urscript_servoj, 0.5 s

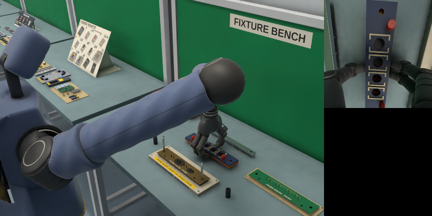R joints 124 32 -126 112 -64 20 -21, 716 -170 12, 0 0 -100, -99 -13 0, 53, tips 0 -39 164, 15 36 165, -15 36 164. Torso joints 466. Base. Camera -38 -1177 927, 41 77 -49, 87 -50 -5
servoj([2.1665, 0.5579, -2.1997, 1.9634, -1.1194, 0.3436, -0.3705])
rq_move(166)
set_thumb([0.000, -0.039, 0.164])
set_index([0.015, 0.036, 0.165])
set_middle([-0.015, 0.036, 0.164])
set_torso([0.466])
set_base([0.000, 0.000, 0.0000])

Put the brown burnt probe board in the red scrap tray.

servoj([2.2239, 0.5694, -2.1714, 1.9702, -1.1629, 0.4043, -0.3767])
rq_move(169)
set_index([0.015, 0.036, 0.164])
set_middle([-0.015, 0.036, 0.165])
set_base([0.000, 0.000, -0.0003])
